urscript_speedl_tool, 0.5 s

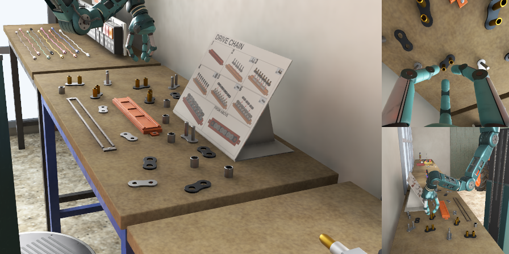R -166 426 1847, 0 100 -1, -80 0 61, 29, tips 0 -23 152, 20 11 152, -20 12 152. Base. Camera 551, 1 35 94, 100 -4 0

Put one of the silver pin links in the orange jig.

speedl(in_tool([0.001, -0.003, 0.000, 0.00, 0.00, 0.00]), a=5)
rq_move(203)
set_thumb([0.000, 0.000, 0.000])
set_index([0.000, 0.000, 0.000])
set_middle([0.000, 0.000, 0.000])
set_base([0.067, 0.002, 0.132])
